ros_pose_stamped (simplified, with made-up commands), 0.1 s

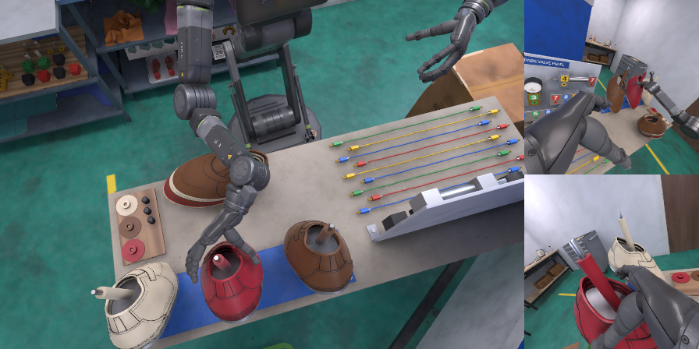R 708 -381 260, 88 -8 -47, -7 -100 4, 96, tips 15 -23 117, 21 115 118, 4 117 119, -12 127 108, -28 111 97. L 392 218 378, -19 -83 -53, -96 26 -7, 96, tips 16 12 123, 21 -102 125, 3 -106 126, -13 -107 122, -27 -102 104. Base. Camera 808 -312 993, -37 10 -92, 33 94 -2
right_pose: {position: {x: 0.7078, y: -0.3813, z: 0.2598}, orientation: {x: 0.857, y: -0.020, z: 0.513, w: 0.033}}
right_gripper: {position: 0.0960}
right_thumb: {thumb_x: 0.0150, thumb_y: -0.0228, thumb_z: 0.1171}
right_index: {index_x: 0.0211, index_y: 0.1150, index_z: 0.1181}
right_middle: {middle_x: 0.0040, middle_y: 0.1173, middle_z: 0.1191}
right_ring: {ring_x: -0.0125, ring_y: 0.1274, ring_z: 0.1077}
right_little: {little_x: -0.0276, little_y: 0.1113, little_z: 0.0972}
left_pose: {position: {x: 0.3923, y: 0.2175, z: 0.3780}, orientation: {x: 0.517, y: -0.705, z: 0.317, w: 0.367}}
left_gripper: {position: 0.0960}
left_thumb: {thumb_x: 0.0156, thumb_y: 0.0122, thumb_z: 0.1230}
left_index: {index_x: 0.0207, index_y: -0.1017, index_z: 0.1255}
left_middle: {middle_x: 0.0034, middle_y: -0.1059, middle_z: 0.1258}
left_ring: {ring_x: -0.0131, ring_y: -0.1071, ring_z: 0.1218}
left_little: {little_x: -0.0274, little_y: -0.1015, little_z: 0.1037}
base: {forward: 0.0000, left: 0.0000, turn_left: 0.000}

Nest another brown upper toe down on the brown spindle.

right_pose: {position: {x: 0.6707, y: -0.3705, z: 0.2558}, orientation: {x: 0.906, y: 0.002, z: 0.423, w: 0.015}}
right_thumb: {thumb_x: 0.0149, thumb_y: -0.0230, thumb_z: 0.1169}
right_index: {index_x: 0.0207, index_y: 0.1164, index_z: 0.1180}
right_middle: {middle_x: 0.0041, middle_y: 0.1170, middle_z: 0.1192}
right_ring: {ring_x: -0.0125, ring_y: 0.1234, ring_z: 0.1107}
right_little: {little_x: -0.0284, little_y: 0.1134, little_z: 0.0950}
left_pose: {position: {x: 0.3924, y: 0.2175, z: 0.3779}, orientation: {x: 0.517, y: -0.706, z: 0.318, w: 0.366}}
left_thumb: {thumb_x: 0.0152, thumb_y: 0.0116, thumb_z: 0.1234}
left_index: {index_x: 0.0210, index_y: -0.1049, index_z: 0.1248}
left_middle: {middle_x: 0.0034, middle_y: -0.1061, middle_z: 0.1258}
left_ring: {ring_x: -0.0129, ring_y: -0.1063, ring_z: 0.1218}
left_little: {little_x: -0.0280, little_y: -0.1043, little_z: 0.1019}
base: {forward: 0.0000, left: 0.0001, turn_left: 0.000}
